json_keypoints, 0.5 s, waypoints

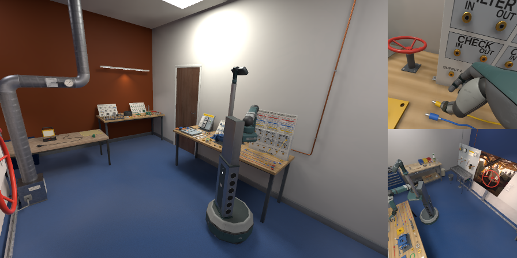R 430 460 918, -14 45 -88, 96 27 -2, 14, tips 15 27 124, 16 68 126, 7 44 74. Base. Camera -883 -1442 1711, 24 93 -28, 97 -23 5
{"arm": {"points": [447.2, 406.0, 1023.8, 414.0, 455.1, 918.1, 446.9, 464.2, 917.5], "thumb": [15.0, 26.5, 123.9], "index": [15.5, 67.7, 125.5], "middle": [6.6, 43.7, 74.3]}, "base": [0.0, 0.0, 0.000]}

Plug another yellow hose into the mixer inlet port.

{"arm": {"points": [445.2, 428.6, 948.1, 410.4, 474.0, 841.2, 443.2, 484.6, 840.6], "thumb": [15.0, 26.7, 123.9], "index": [15.5, 68.3, 125.3], "middle": [6.6, 43.7, 74.5]}, "base": [0.1, 0.0, 0.000]}
